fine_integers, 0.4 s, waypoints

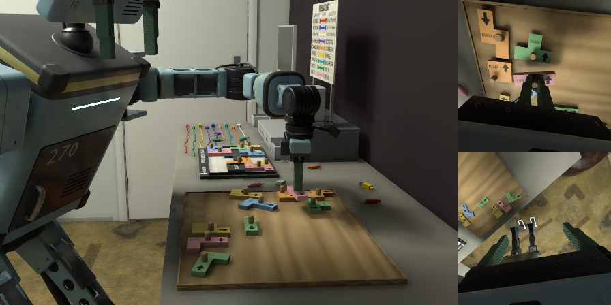R 411 -233 414, 0 0 -100, 0 -100 0, 110. L 567 245 72, 0 0 -100, 29 -96 0, 12. Base. Camera 832 -895 444, -35 90 -24, 93 36 0
41113,-23291,41388,-31409,0,-30,11000,56693,24504,7237,31076,4540,17,1154,0,0,0

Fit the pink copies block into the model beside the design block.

41084,-23244,41396,-31414,1,-33,11000,52517,32788,11362,31127,4232,-132,0,3,-5,0
